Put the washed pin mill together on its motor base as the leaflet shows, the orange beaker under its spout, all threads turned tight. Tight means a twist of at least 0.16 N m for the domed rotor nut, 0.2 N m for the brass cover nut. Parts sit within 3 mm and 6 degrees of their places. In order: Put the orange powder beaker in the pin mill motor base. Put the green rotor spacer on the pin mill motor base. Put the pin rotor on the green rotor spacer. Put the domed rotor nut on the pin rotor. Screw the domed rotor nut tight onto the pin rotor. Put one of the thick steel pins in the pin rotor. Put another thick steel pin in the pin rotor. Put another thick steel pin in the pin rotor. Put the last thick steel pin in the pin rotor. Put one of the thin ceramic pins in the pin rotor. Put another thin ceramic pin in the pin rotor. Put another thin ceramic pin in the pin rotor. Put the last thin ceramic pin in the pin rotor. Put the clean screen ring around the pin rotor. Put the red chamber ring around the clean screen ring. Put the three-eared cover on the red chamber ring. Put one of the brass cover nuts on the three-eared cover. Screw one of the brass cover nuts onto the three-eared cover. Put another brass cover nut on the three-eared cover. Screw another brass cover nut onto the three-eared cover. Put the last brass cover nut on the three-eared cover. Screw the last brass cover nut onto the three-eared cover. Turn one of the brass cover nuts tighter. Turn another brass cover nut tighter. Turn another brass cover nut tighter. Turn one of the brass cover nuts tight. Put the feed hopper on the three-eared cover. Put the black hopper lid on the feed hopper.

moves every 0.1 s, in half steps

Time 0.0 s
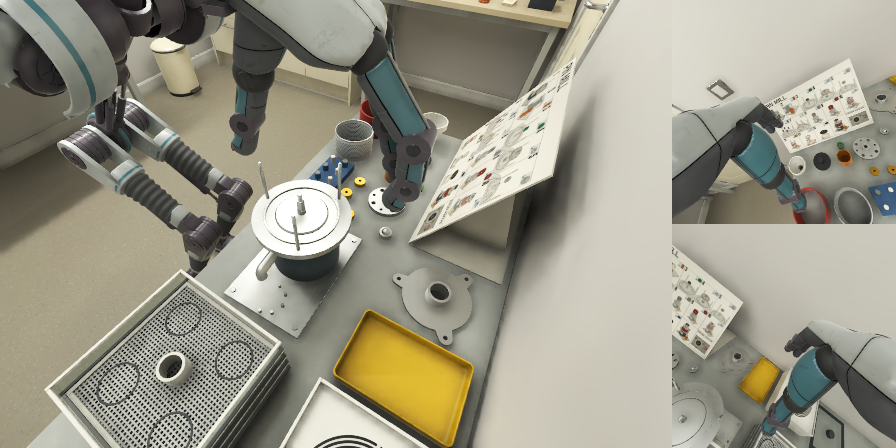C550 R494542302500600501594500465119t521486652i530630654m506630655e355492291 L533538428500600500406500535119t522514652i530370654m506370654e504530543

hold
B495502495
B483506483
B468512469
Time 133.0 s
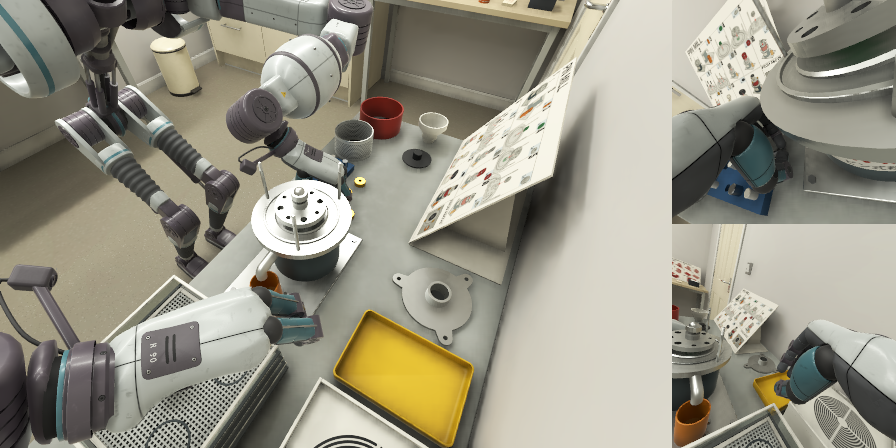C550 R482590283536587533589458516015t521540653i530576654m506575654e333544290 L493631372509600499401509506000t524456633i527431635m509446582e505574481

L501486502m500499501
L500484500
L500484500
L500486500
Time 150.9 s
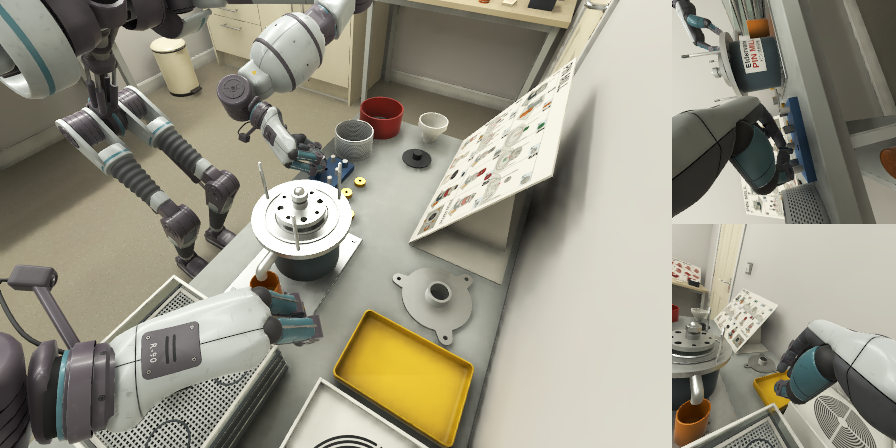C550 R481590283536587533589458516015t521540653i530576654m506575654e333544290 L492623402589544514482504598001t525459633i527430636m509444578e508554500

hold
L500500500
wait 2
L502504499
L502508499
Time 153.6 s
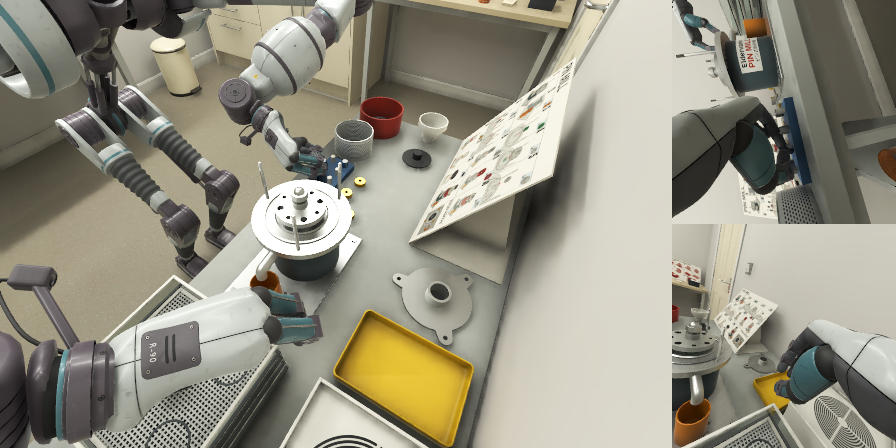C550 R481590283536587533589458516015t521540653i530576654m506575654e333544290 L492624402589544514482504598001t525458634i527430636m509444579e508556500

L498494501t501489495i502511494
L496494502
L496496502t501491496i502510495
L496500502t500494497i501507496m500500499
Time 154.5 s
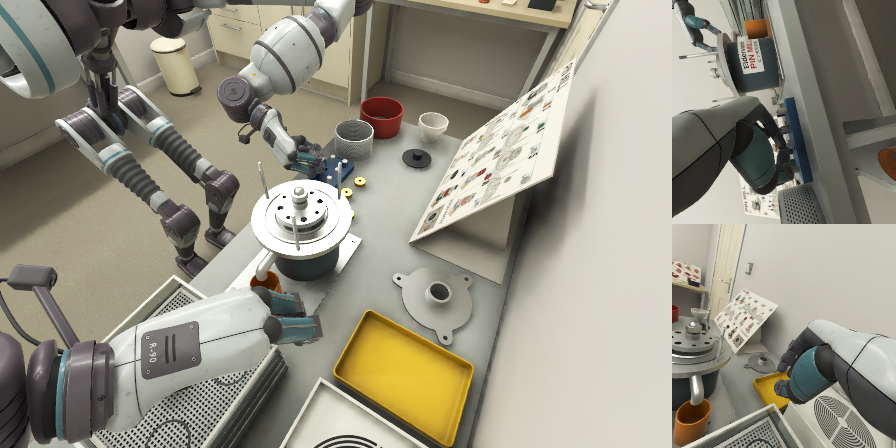C550 R481590283536587533589458516015t521540653i530576654m506575654e333544290 L491624402589544514482504598001t525458634i527430636m509444578e508556500

hold
hold
L499502498
hold
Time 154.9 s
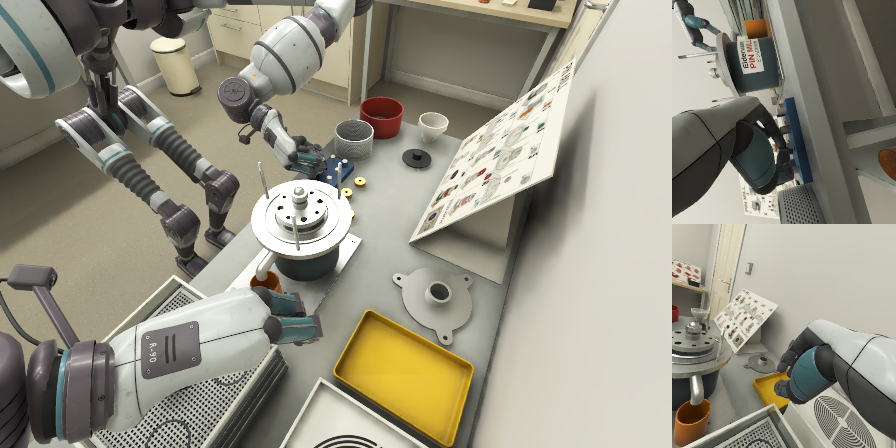C550 R481590283536587533589458516015t521540653i530576654m506575654e333544290 L491624402589544514482504598001t525458634i527430636m509444578e508556500

L500502500
L500504500
hold
Li501506497m500500501
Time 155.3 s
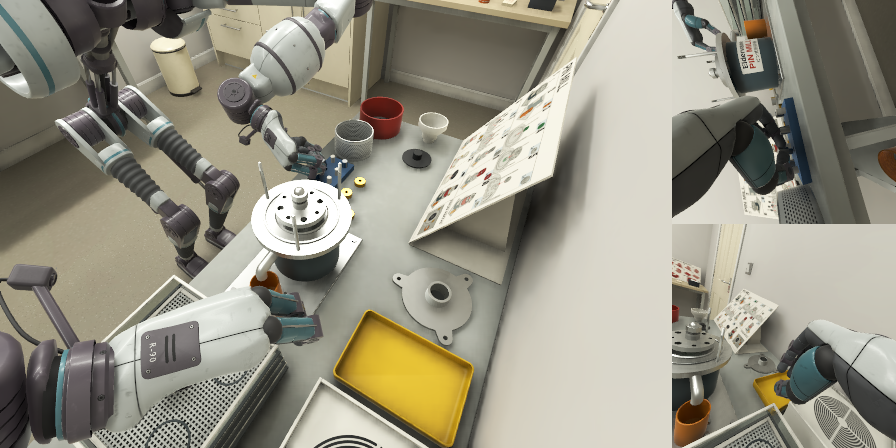C550 R481590283536587533589458516015t521540653i530576654m506575654e333544290 L492624402589544514482505598001t525458634i527430636m509444578e508556500

L500500500t501493497i502508496
hold
hold
hold
hold
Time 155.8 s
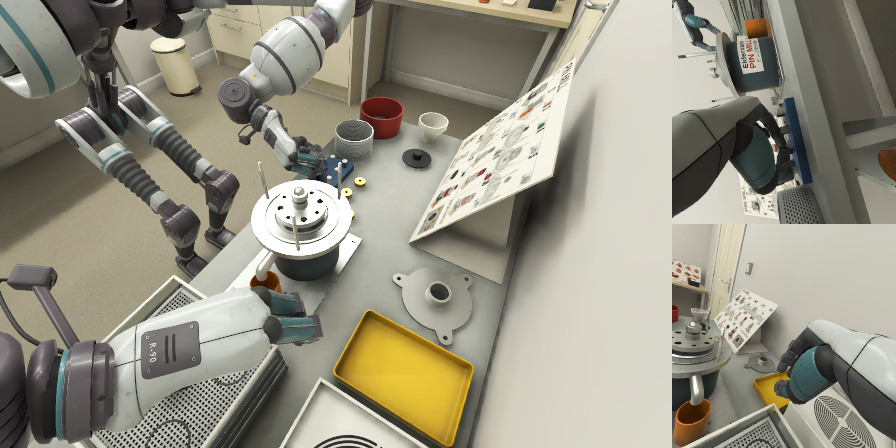C550 R481590283536587533589458516015t521540653i530576654m506575654e333544290 L492624402589544514482505598001t525458634i528430636m509444579e508556500

hold
L498498501t501492496i501509495
L501496502t501490496
L503498501t501489495i502511494
L503502503t501493497i502508496
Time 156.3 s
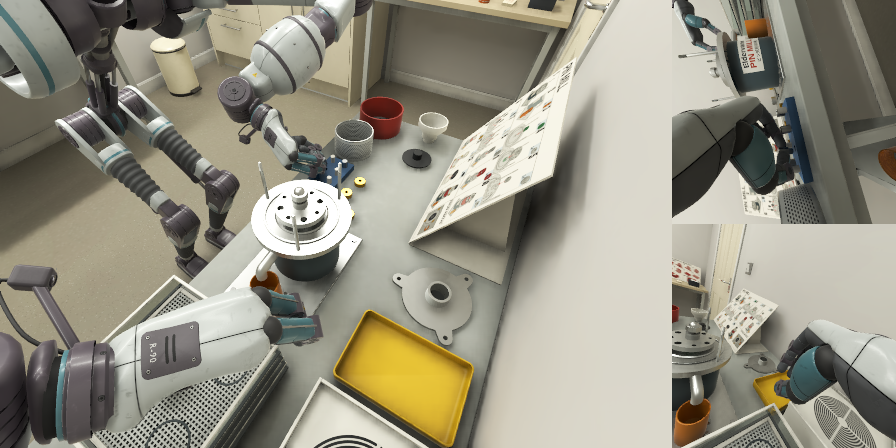C550 R481590283536587533589458516015t521540653i530576654m506575654e333544290 L492624402589544514482504598001t525458634i527430636m509444579e508556501

Lt501495498i501505497m500500499
hold
Li501506497
hold
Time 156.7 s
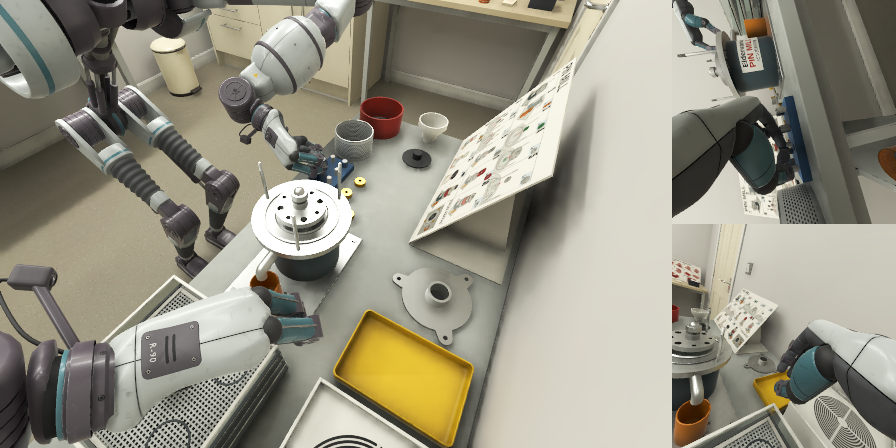C550 R481590283536587533589458516015t521540653i530576654m506575654e333544290 L492624403589544514482504598001t525458634i527430636m509444578e508556501

Lm500500501
L501500497
hold
L501502497
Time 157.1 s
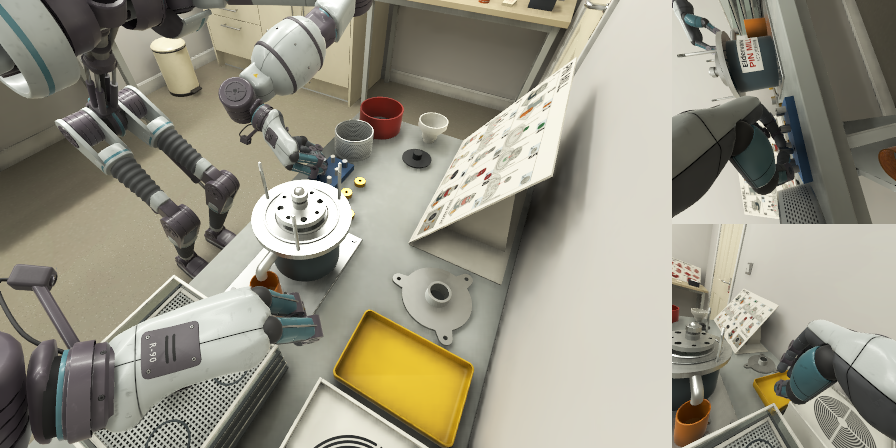C550 R481590283536587533589458516015t521540653i530576654m506575654e333544290 L492624402589544514482504598001t525459634i528430636m509444579e508556501

hold
L500502500
hold
L500504500
L500504500t501494497i501507496
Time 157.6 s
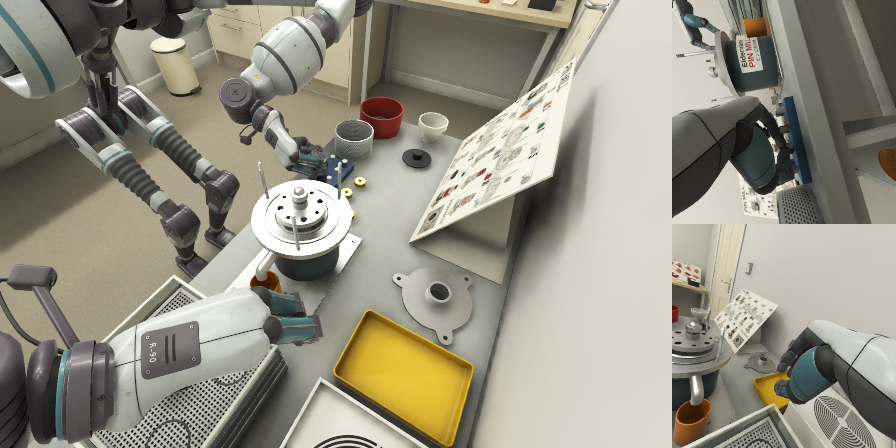C550 R481590283536587533589458516015t521540653i530576654m506575654e333544290 L492624402589544514482504598001t525459634i528430636m509444579e508557501

L500504500t501493497
L500500500t501491496i501509495
hold
hold
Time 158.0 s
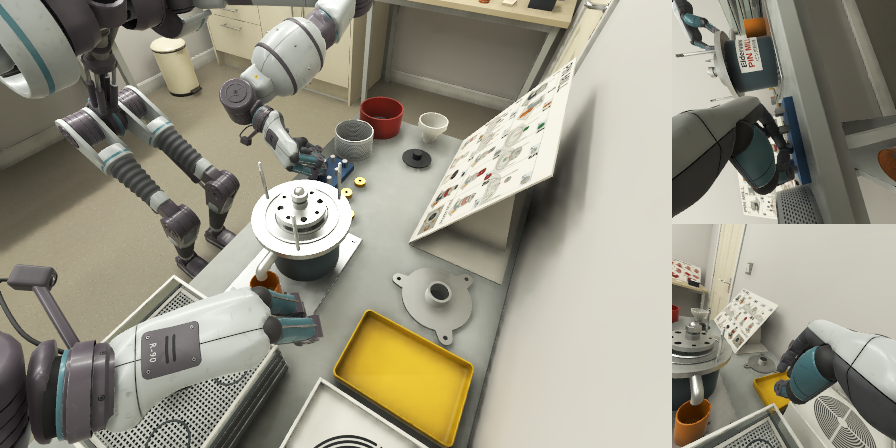C550 R481590283536587533589458516015t521540653i530576654m506575654e333544290 L492625402589544514482504598001t525458634i527430636m509444579e508557501

hold
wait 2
L498496501t500494498i501506497m500500499
L497494499t500495498i501505497
L497494497
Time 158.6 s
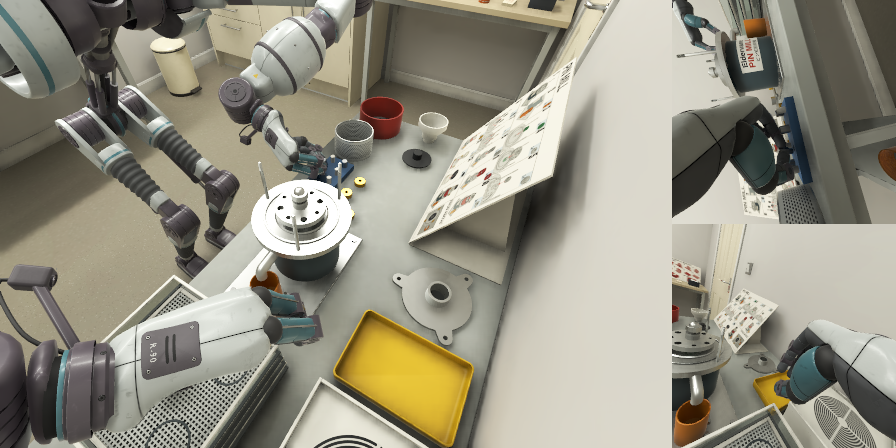C550 R482590283536587533589458516015t521540653i530576654m506575654e333544290 L492624402589544514482504598001t525459634i527430636m509444578e508557501

L496496495
hold
L499500498
hold
hold
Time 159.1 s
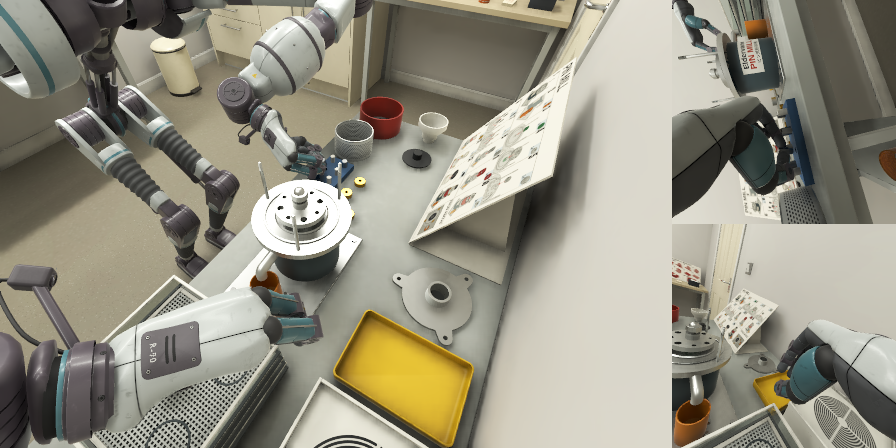C550 R482590283536587533589458516015t521540653i530576654m506575654e333544290 L492623401589544514482504598001t525459634i527430636m509444578e508557500

hold
L502500499
hold
L502502499
L500502500
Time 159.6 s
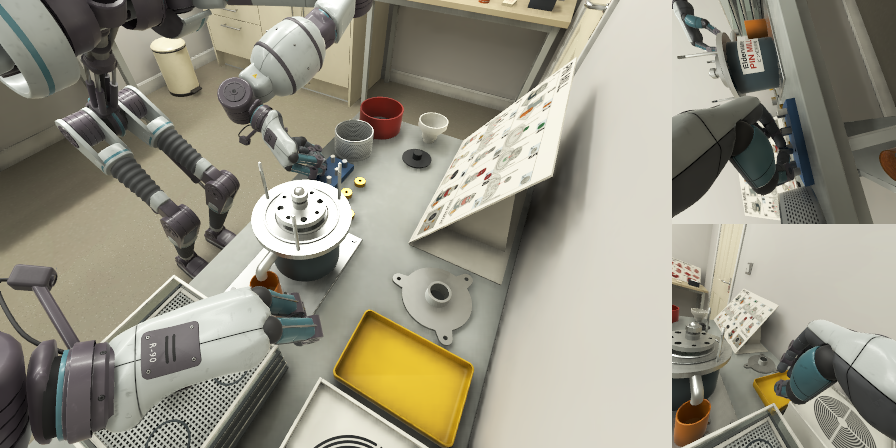C550 R481590283536587533589458516015t521540653i530576654m506575654e333544290 L492624401589544514482504598001t525459634i527430636m509444578e508557500

L500502500
L500502500
hold
L500502500
L500502500
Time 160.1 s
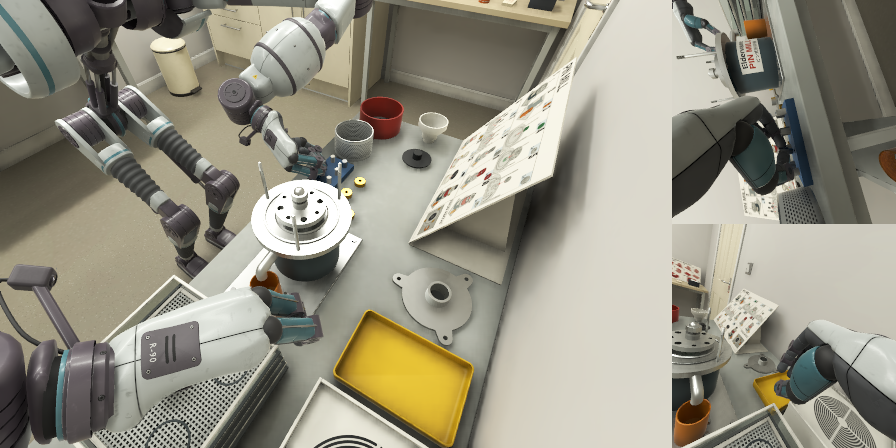C550 R481590283536587533589458516015t521540653i530576654m506575654e333544290 L492624401589544514482504598001t525459634i527430636m509444578e508557500

L500504500
hold
hold
L500502500t501494497i501507496m500500501
L498504501t501493497
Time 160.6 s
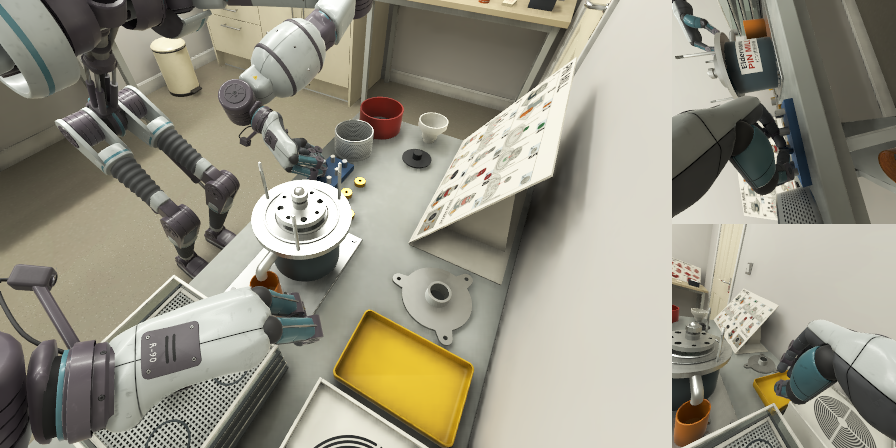C550 R481590283536587533589458516015t521540653i530576654m506575654e333544290 L492625401589544514482504598001t525459634i527430636m509444578e508558500

Lt501492496i502509495
L500498500t501490496i502510495
Li502510494
hold
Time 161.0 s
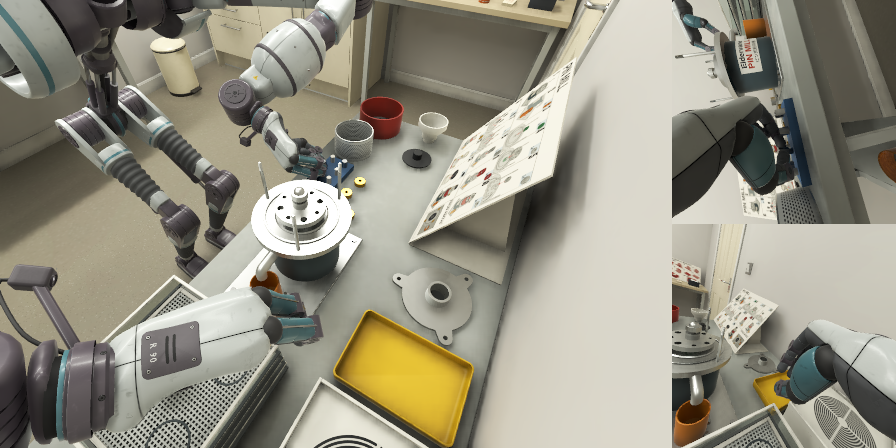C550 R482590283536587533589458516015t521540653i530576654m506575654e333544290 L492625401589544514482504598001t525458634i527430636m509444579e508558500

hold
hold
hold
L498498501t501493497i502508496m500500499
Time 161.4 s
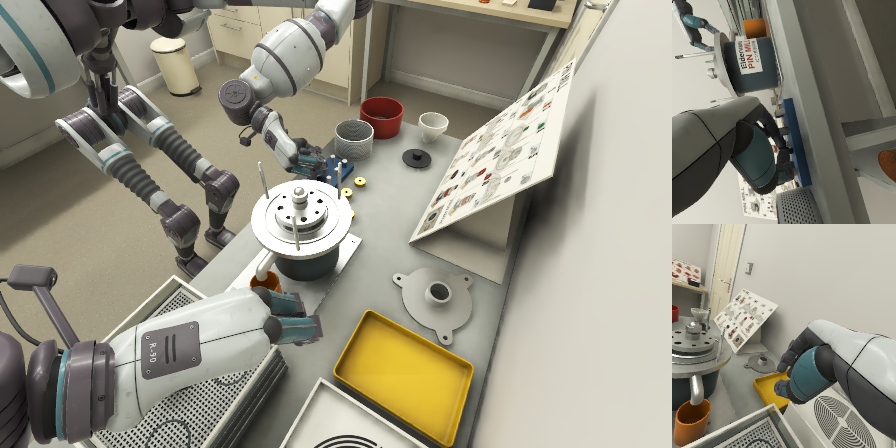C550 R481590283536587533589458516015t521540653i530576654m506575654e333544290 L492625401589544514482504598001t525458634i527430636m509444579e508558500

L498494501t500495498i501506497
L497494503
L496496506
hold
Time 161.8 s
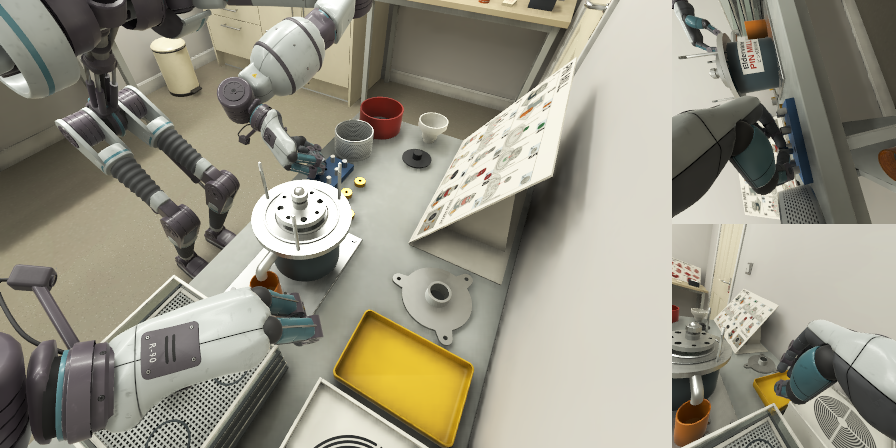C550 R481590283536587533589458516015t521540653i530576654m506575654e333544290 L491624402589544514482504598001t525458634i527430636m509444578e508557501

hold
Lm500500501
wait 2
L501500502
L502500504
L502502504
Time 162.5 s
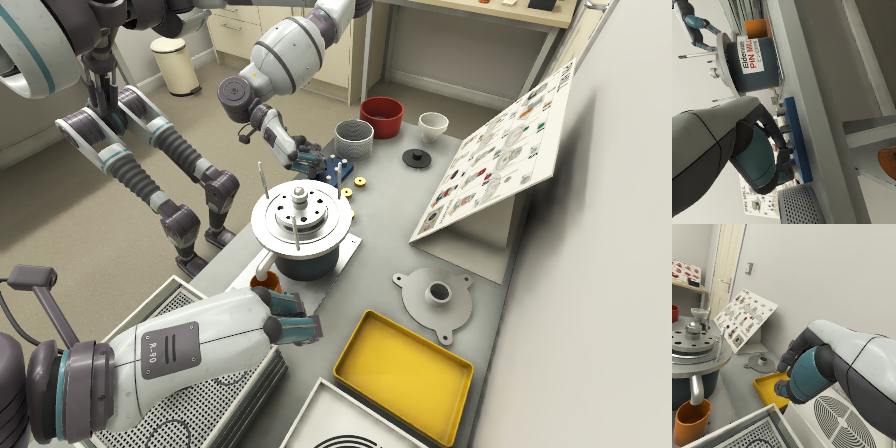C550 R481590283536587533589458516015t521540653i530576654m506575654e333544290 L491624403589544514482504598001t525458634i527430636m509444579e508557501

hold
L500502500
L499502498
L500504500
hold
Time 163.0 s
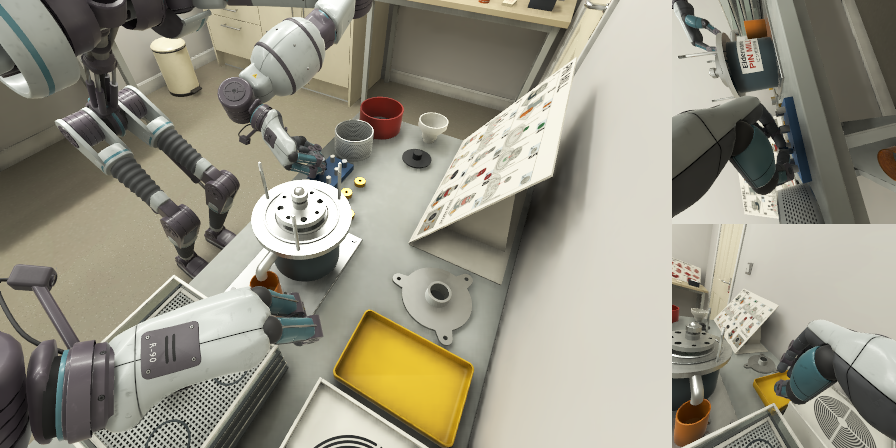C550 R481590283536587533589458516015t521540653i530576654m506575654e333544290 L491624403589544514482504598001t525458634i527430636m509444579e508558501

L500500500t501494497i501507496
Lt501493497
hold
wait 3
Li502508496
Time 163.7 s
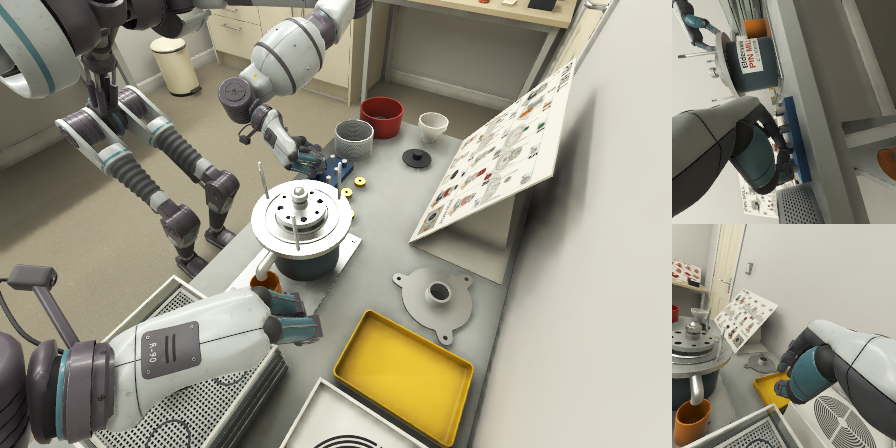C550 R481590283536587533589458516015t521540653i530576654m506575654e333544290 L492624403589544514482504598001t525458634i527430636m509444579e508558501

L500496500t501491496i502509495
L500492500499500503500t501490496i502510494
L500494500498500510500t501489495i502511493
L502496499498500516500t501492497i501508496
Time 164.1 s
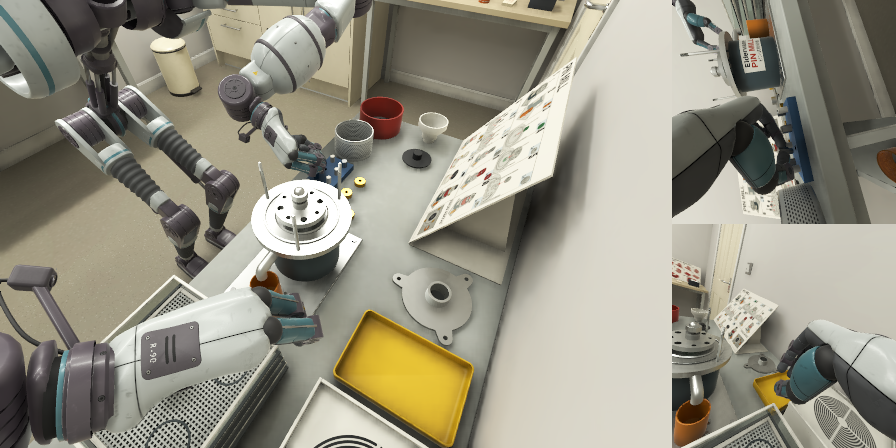C550 R481590283536587533589458516015t521540653i530576654m506575654e333544290 L491623403587546514482505598001t525458634i527430636m509444579e508557503

L502498499497500523500t501495498i501506497m500500499
L504496498495500528500
L504498498494500531500
L504498498495500528500t500493497i501507496e497486545
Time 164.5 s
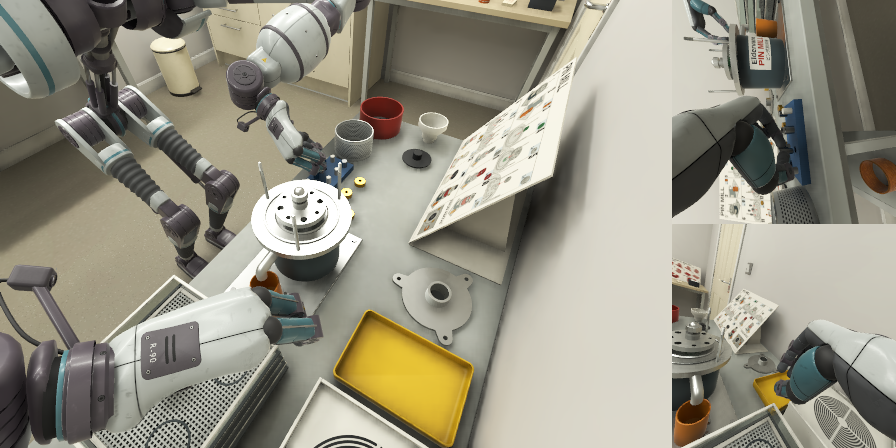C550 R481590283536587533589458516015t521540653i530576654m506575654e333544290 L492623402577562512481504598001t525459634i527430636m509444578e507556512

L502498499496500521500t501492496i502508495m500500501
L502498499497500514500t501491496i502509495
Lt501492497i502508496
L500500500499500503500t500495498i500506497
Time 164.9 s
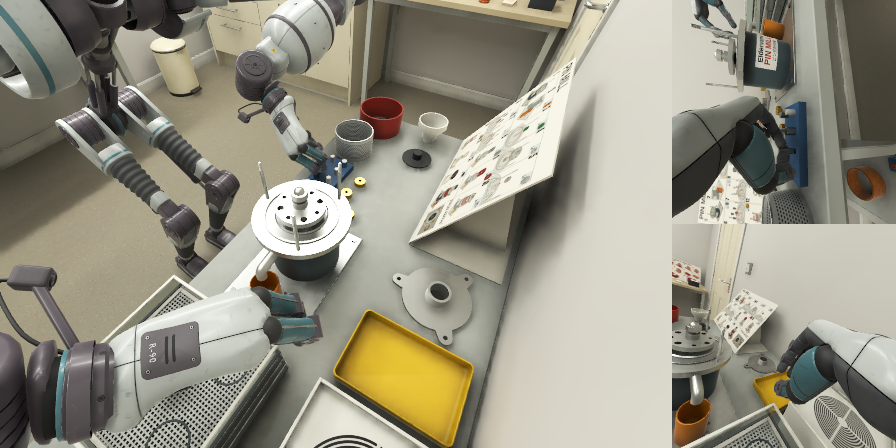C550 R481590283536587533589458516015t521540653i530576654m506575654e333544290 L492624402570571511480504598001t525458634i528430636m509444579e507555516

L500500500
Li501506497
hold
L500502500
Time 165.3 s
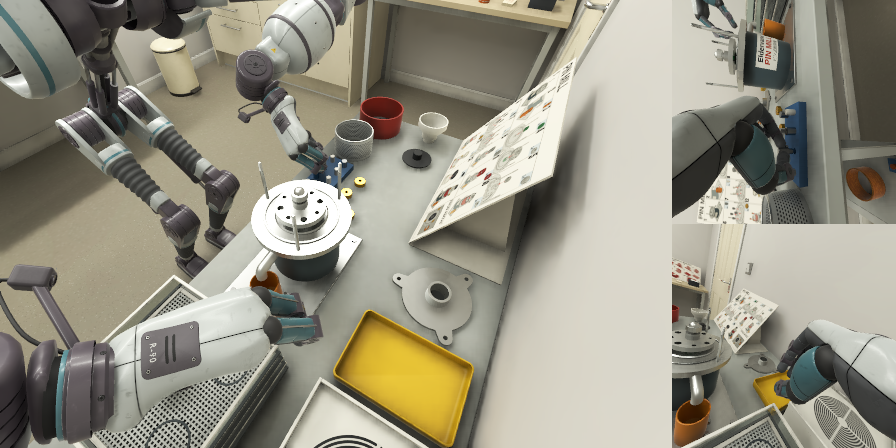C550 R481590283536587533589458516015t521540653i530576654m506575654e333544290 L492624402569571511480504598001t525458634i527430636m509444579e507555517

hold
L500502500
L502502499
hold
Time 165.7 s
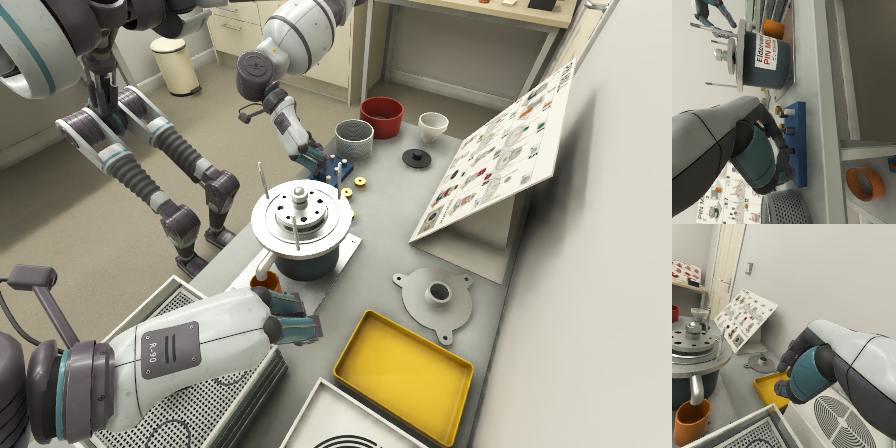C550 R481590283536587533589458516015t521540653i530576654m506575654e333544290 L492624402570571511480504598001t525458634i527430636m509444579e507555517

L501502502
L501504502
L500504500
hold
